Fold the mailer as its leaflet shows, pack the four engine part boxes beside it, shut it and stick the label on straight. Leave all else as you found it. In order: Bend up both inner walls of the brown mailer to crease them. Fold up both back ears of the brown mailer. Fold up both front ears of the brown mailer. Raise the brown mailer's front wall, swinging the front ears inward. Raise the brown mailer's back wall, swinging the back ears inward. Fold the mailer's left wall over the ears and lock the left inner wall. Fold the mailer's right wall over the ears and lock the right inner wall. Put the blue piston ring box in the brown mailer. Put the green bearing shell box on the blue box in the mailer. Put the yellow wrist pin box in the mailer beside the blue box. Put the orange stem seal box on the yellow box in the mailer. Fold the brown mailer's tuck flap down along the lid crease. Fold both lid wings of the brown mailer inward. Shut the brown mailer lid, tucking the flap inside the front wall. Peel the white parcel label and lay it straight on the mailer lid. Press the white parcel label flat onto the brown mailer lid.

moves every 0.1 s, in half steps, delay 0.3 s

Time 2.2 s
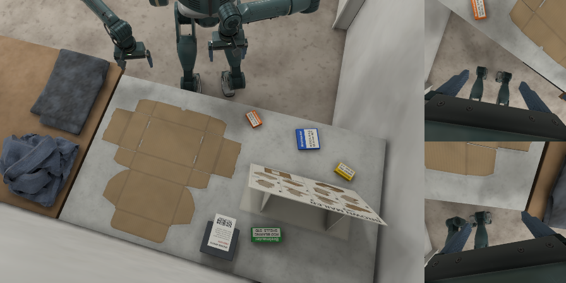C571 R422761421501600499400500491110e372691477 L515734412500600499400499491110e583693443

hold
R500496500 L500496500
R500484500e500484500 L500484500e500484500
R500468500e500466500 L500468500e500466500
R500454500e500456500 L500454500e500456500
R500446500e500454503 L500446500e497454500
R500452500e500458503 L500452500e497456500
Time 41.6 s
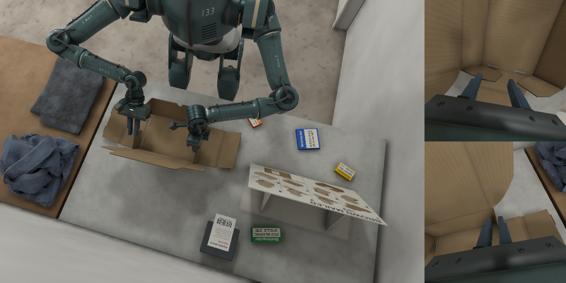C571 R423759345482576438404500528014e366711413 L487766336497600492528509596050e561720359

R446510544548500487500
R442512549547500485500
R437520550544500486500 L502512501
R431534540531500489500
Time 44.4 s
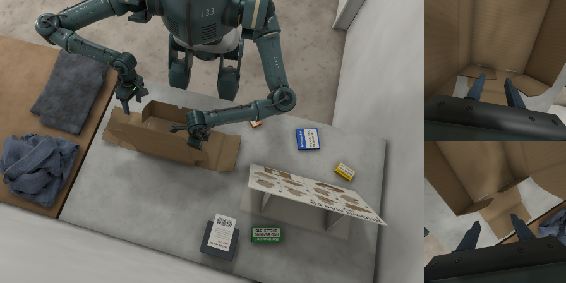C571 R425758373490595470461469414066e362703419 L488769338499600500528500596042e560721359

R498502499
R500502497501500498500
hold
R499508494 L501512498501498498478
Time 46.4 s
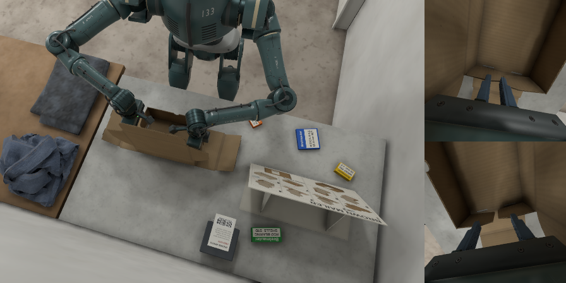C571 R427768356501600499475499403065e371707405 L487769335498600493525508597020e560721359

hold
hold
R500516503500500500493
R500518500500498500491 L502506497503498500495
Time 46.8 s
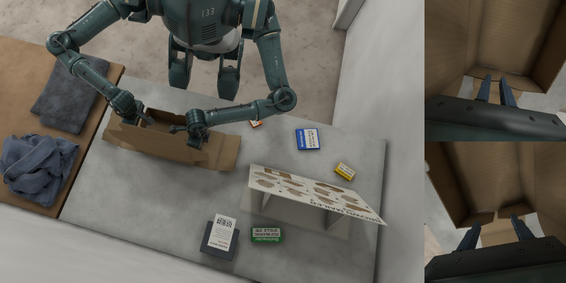C571 R427768356501600500475500403065e371707405 L487769335498600493525508597020e560721359

L512482504508492499500
L526458515512480497500
L548458509511456499500e539480505
L570478498508434499500
L582494492506422499500
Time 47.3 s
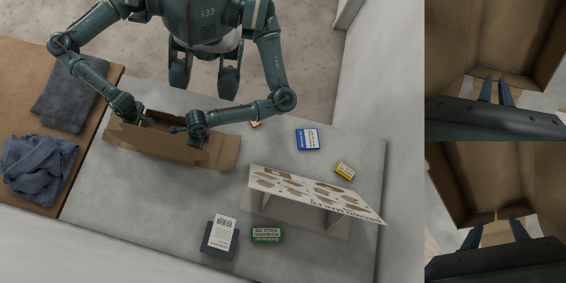C571 R427769355501600500476500403056e372707405 L488768335498600495523505597015e561721359

L580500491503420500500
L579502490502420501500
L580506488502422501500
L580518488503422500500
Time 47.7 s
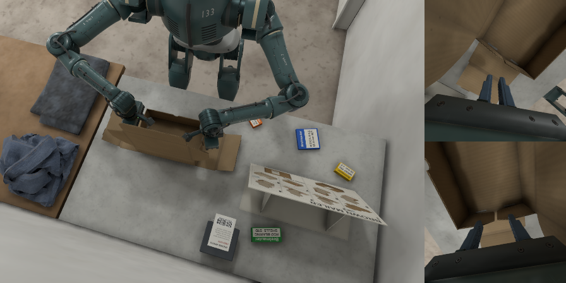C571 R427769355501600500476500403056e372707405 L502762336499600501479499598015e572719362

L578530487503420500500
L576546483503420500500
L572552482503426500500e540504536
L545536487502454501500
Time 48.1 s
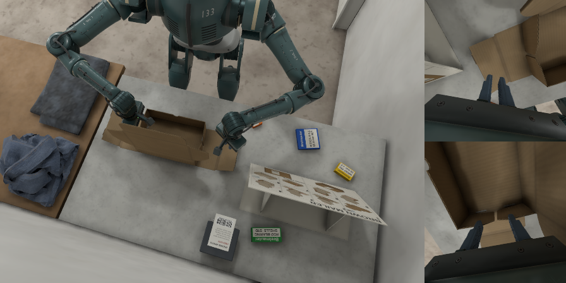C571 R427769355501600499476500403056e372707405 L519764333497600501427497569015e585719370

L514512495500484500500
hold
hold
L495524494500500503500
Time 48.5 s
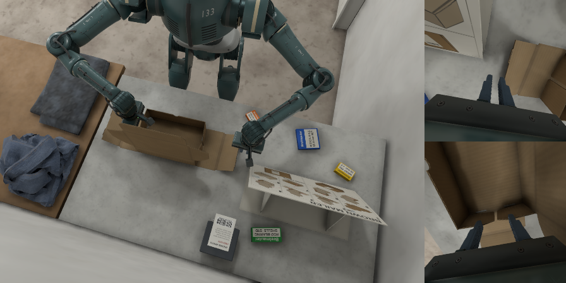C571 R427769355501600500476500403056e372707405 L534773330496600501403496525015e594720377

L491546485502500504500
L489552484502500504500
L490544487499500504500
L484528495501500506500
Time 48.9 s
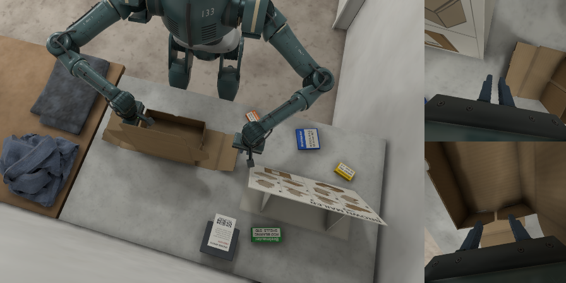C571 R427769355501600499476500403056e372707405 L533775329495600501403495524015e593721377

L475506503503500510500
L461478508506500525500
L447456513509500537500
L443456515507500530500
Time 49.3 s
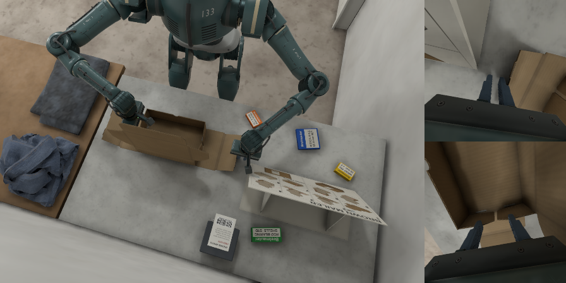C571 R427769355501600499476500403056e372707405 L530784327492600502403492524015e590725376

L448464515503500515500
L449472514
L449476511502500501540
L449476511502500501540
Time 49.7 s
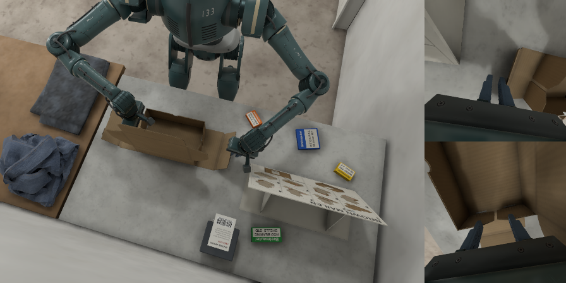C571 R428769355501600499476500403056e372707405 L521777329472596507407471523014e591726377

L453474512500500500540e476494479
L451472511500500500540e474492478
L447470513499502502540e470494477
L447476513499502502535
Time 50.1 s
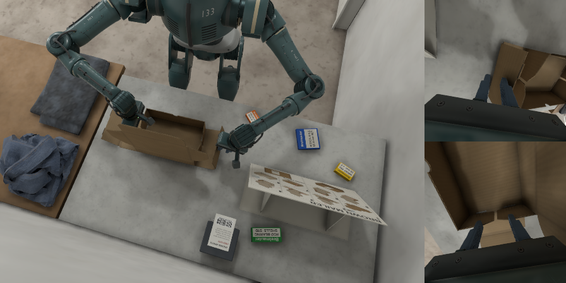C571 R428769355501600499476500403056e372707405 L511771332470595508408469523028e586726373

L449486511500500500500
L451500511
L457508510
L464514508
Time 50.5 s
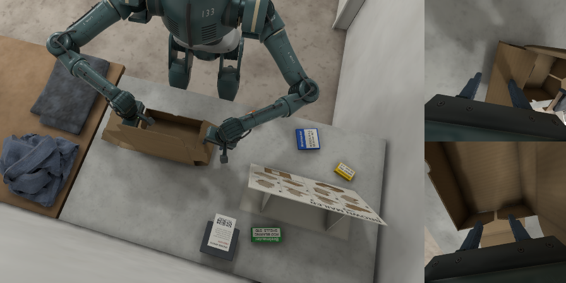C571 R428769356501600500476500403056e372707405 L500765335470595507408469523064e580725368

L470518507500500500488
L476516505
L482512504500500500482
L482506504
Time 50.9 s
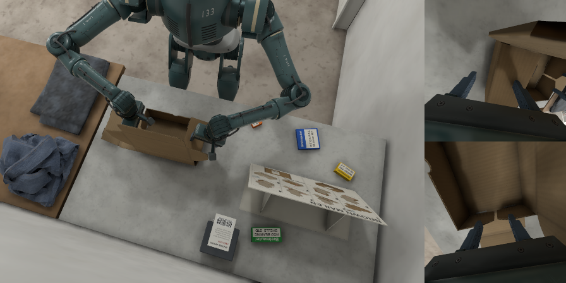C571 R428769356501600499476500403056e372707405 L491766337470595507408469523081e574727366

L482506504500500500492
L484506505490500500500
L486508505481500498496
L492520504475500493500
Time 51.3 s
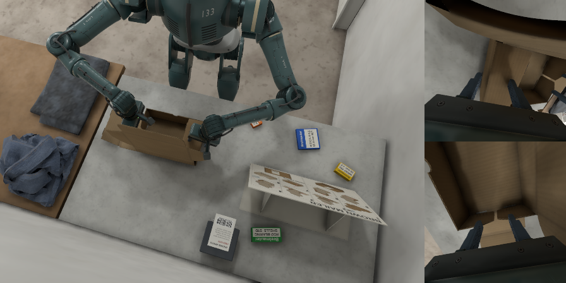C571 R428769356501600499476500403056e372707405 L486768338469595507408468523058e570728365

L499530502473498489500
L500522500482498491500
hold
hold
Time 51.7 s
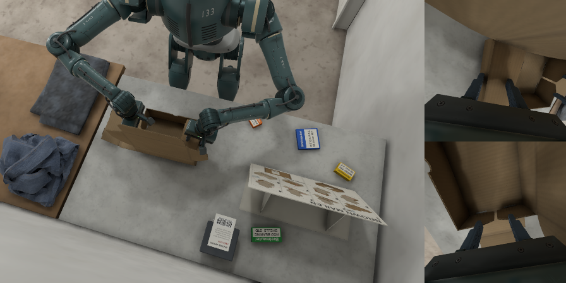C571 R428769355501600499476500403056e372707405 L483770339471596495407473526048e569729365

hold
L501516498488498493500
L501530498473496486496
L501536498469494484500
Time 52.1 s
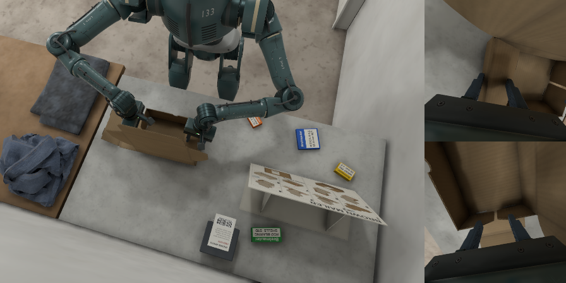C571 R428769355501600499476500403056e372707405 L483772339475596487406479527048e569730365

L501532498473492486496
L501528498479494489500
L500522500486496492490e488504499
L503514500495498496460
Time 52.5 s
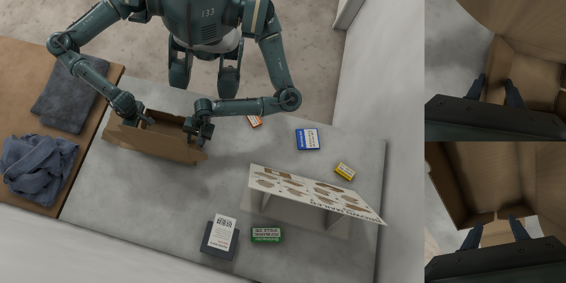C571 R428769356501600499476499403056e372707405 L484777339483594472404491527044e567731365

L503508500500500500500
L503508500
L504506498
L506506499
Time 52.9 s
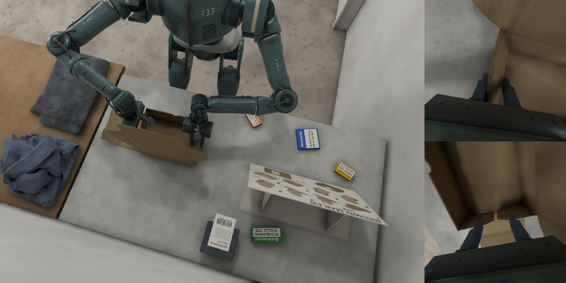C571 R428769356501600499476500403056e372707405 L485780338490591460403500524027e565732365

L508506499
L510504497
L510504497
hold
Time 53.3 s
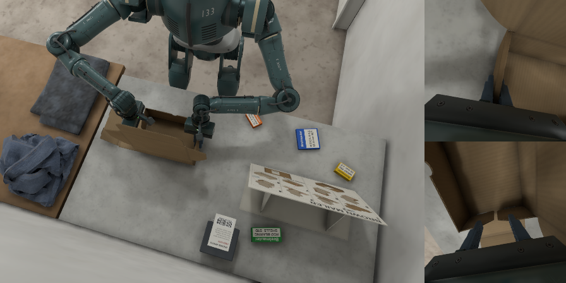C571 R428769356501600499476500403056e372707405 L486780338490591460403500525009e567732366

hold
hold
hold
hold
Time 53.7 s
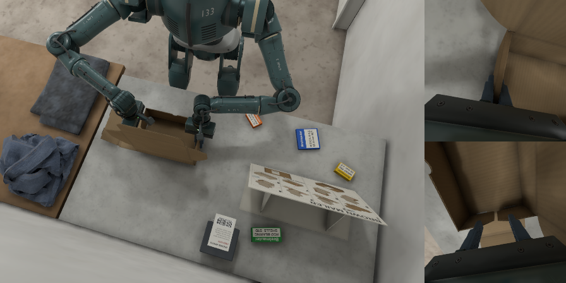C571 R428769356501600499476500403056e371707405 L487781338490591460403500524009e567732366

hold
L501516498502500501508
L500532497
L498554496
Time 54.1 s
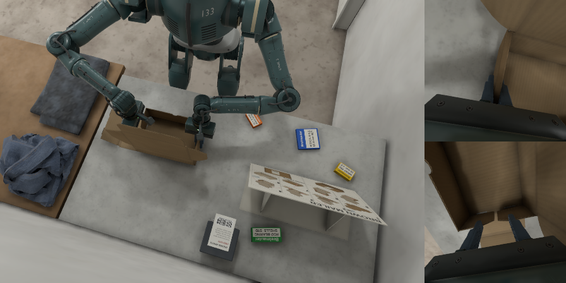C571 R428769356501600499476500403056e372707405 L487781338490591460403501524009e567732366

L498568493503500500508
L498558496
hold
hold
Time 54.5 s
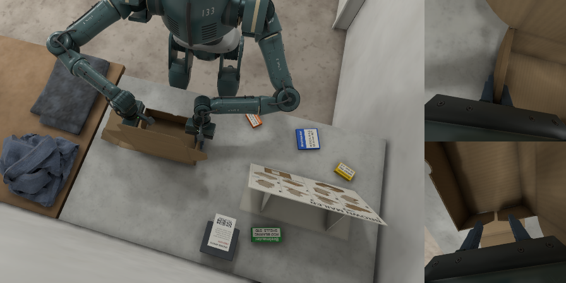C571 R428769356501600499476500403056e372707405 L487783337490591459403501524010e567734366

R487482497502512501460 L500526497
R471456498503528500460 L500510500
R450458502501550498460e473476532 L498504499
R433480512500566500467e463480548 L498504499
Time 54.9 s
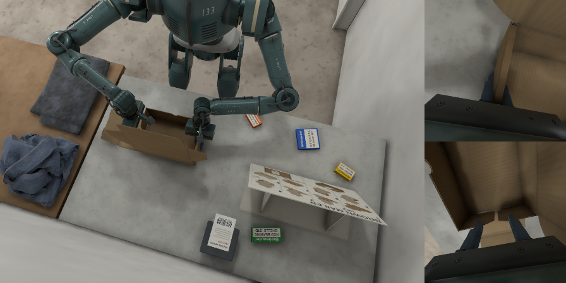C571 R428769356501600499476499403056e372707405 L487785338491591461403501524010e567734367

R423494514500576500500 Le503498500
R422500516501578498500
R422502513501576498500
R423510514501576498500
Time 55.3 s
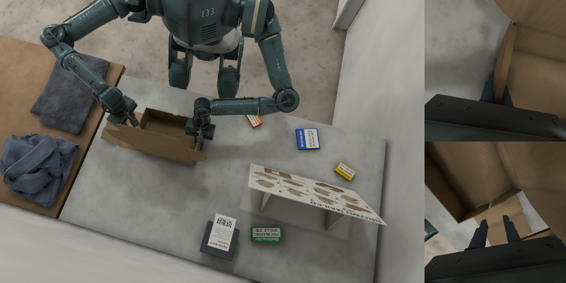C571 R418762357501600500444501417029e366703411 L487785338490592462403500525010e567734367

R423520514501578498500
R422532516501578498500
R424546517501576498500
R431554518500570500500
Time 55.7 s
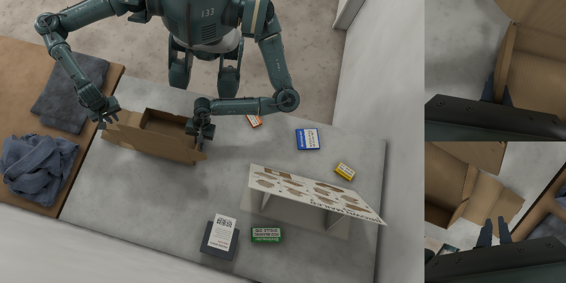C571 R401763360503600500408503462014e360703423 L487785338490592462403500525010e567733366

R457538513502544501500
R485514503
R498500499500502500500
R501500498
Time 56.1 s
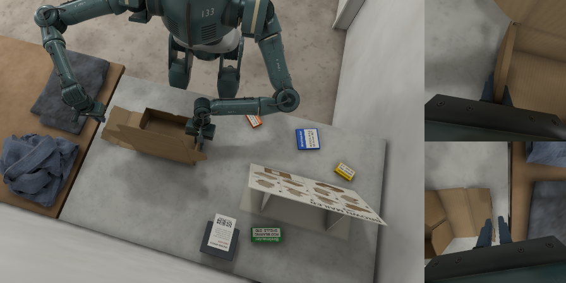C571 R385771364504600499402504518014e356706433 L487785338490592462403500525010e567733366

R503504500
R503524502498500499500
R502546504498500496500
R500552503499502494500
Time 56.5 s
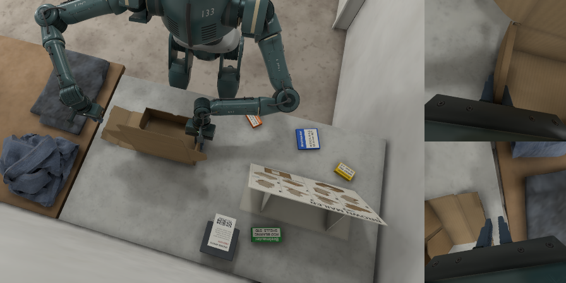C571 R382773364504600499403504525014e356706434 L487785338490592462403500525010e567733366

R504544501e502506494
R513526500499500494500
R522506494496500489500
R539478489492500474500
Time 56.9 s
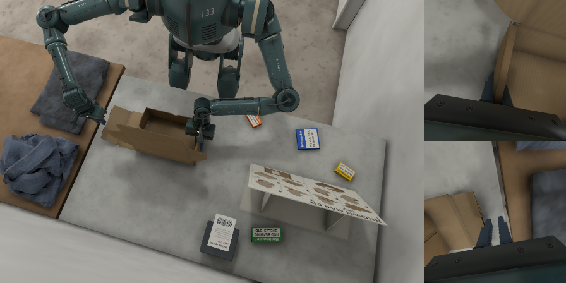C571 R383781365506600498404507526014e356709435 L487785338490592462403500525010e567733366

R554454486491500463500
R559454485493500470500
R553464487497500485500
R551472486
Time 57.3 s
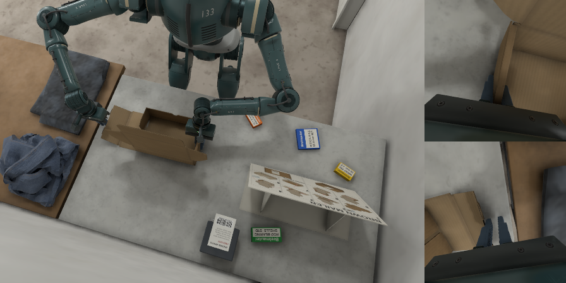C571 R387782364516599495405517526013e356709435 L487785338491592462403500524010e567734366

R551476486498500499540
R549476485500500500540
R545474487500500500540
R548470487500500500540
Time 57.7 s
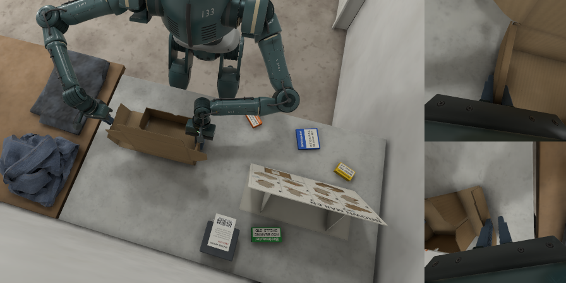C571 R399773361530595492408531525014e356708434 L487785338491592462403500524010e567734366

R551470486500500500540
R552476485500500500536e513494467
R552488485e514494465
R547500485e514500468
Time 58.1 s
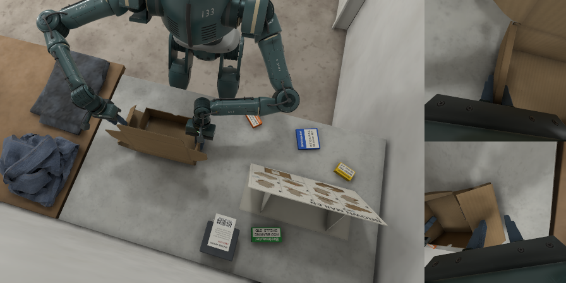C571 R409767358530595492408531525044e358708428 L487785338491592462403500524010e567734366

R541508486e514508473
R533514490e511510479
R529520492500500500488e511506479
R523516493
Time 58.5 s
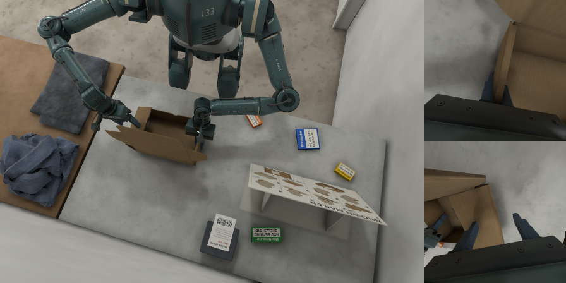C571 R420764355530595492408531525079e361707421 L487785338491592462403500524010e567733366

R519510495500500500484
R516506495
R515506497499500502493
R516506495492500504500
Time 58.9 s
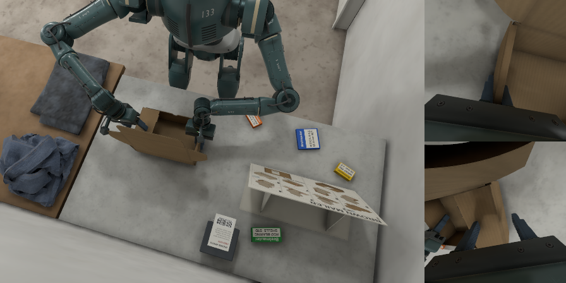C571 R427767354530595492408531525067e364708416 L487785338491592462403500524010e567734366

R515508497483500509496
R508518499478500519500
R503528500480502523500
R503524500488502516500
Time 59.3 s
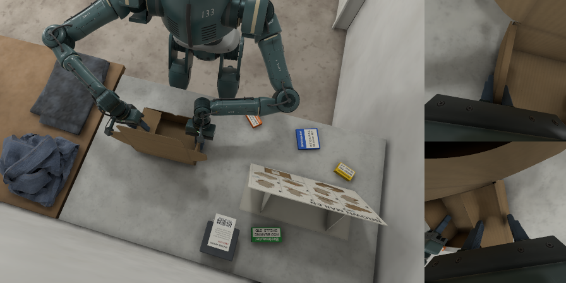C571 R430768353529595489408531524052e365709414 L487785338491592462403500524010e567734366

hold
hold
R503506500
R503508500500500500497
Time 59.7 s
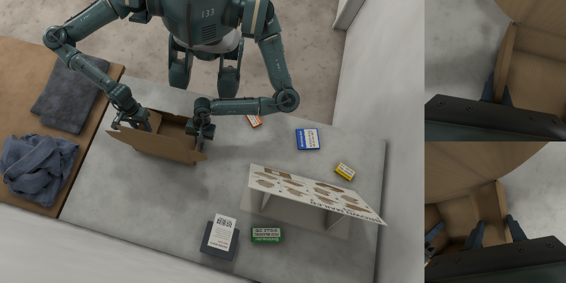C571 R431771353516596476405521522048e366709413 L487785338491592462403500524010e567734366

R500518500491502511500
R500530500483504522494
R501536498482506527500
R503536500483506525497
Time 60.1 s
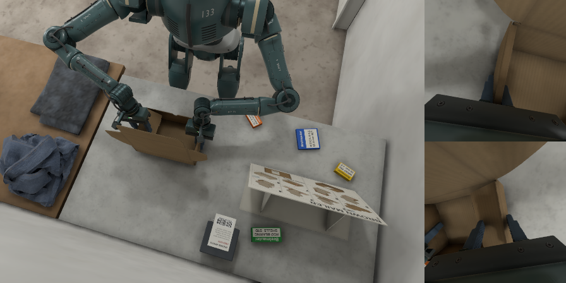C571 R431772353515596476404520522048e366710413 L487785338491592462403500524010e567734366

R501532498488506519500
R503526500493504510460
R500516500495502504500
R502512501
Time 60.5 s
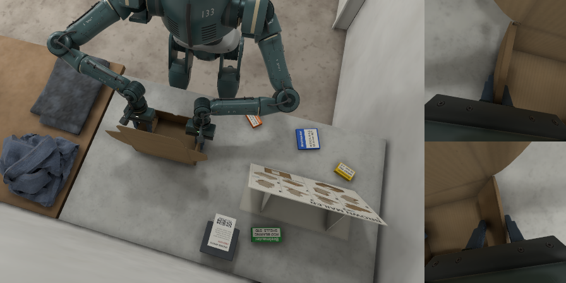C571 R430777353495593464403504524041e369712409 L487784338491592462403500524010e567734366

R502512501
R500512503
R499512502
R496512502
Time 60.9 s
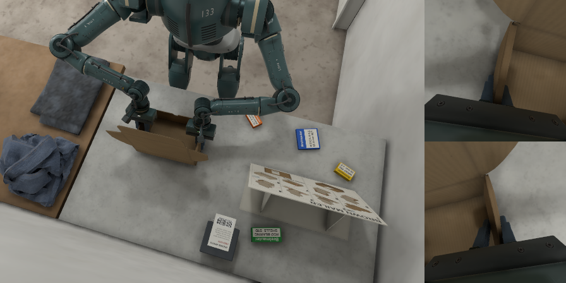C571 R428779353490591460403500526019e370714409 L488784338491592461403501524010e568734366

R496512502
R496512502
hold
hold
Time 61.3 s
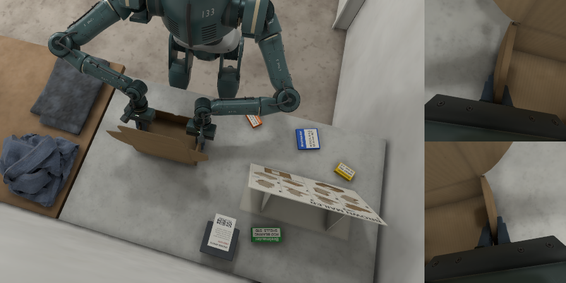C571 R427779353491591460403502525010e368714411 L488784338491592461403501524010e568734366

hold
hold
hold
hold
